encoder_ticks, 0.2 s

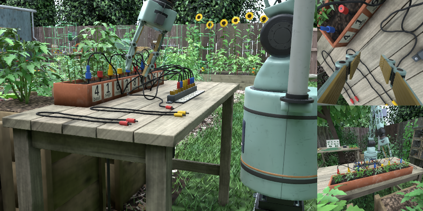R joints 1 13 145 72 13 -20, 538 62 148, 30 21 -93, -73 -58 -37, 58. Torso joints 33. Camera 20 1204 228, 35 -92 -18, -93 -36 1
2064,2198,3699,2869,2201,1826,58,33

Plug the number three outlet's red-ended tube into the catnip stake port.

2099,2208,3694,2739,2292,1846,58,33
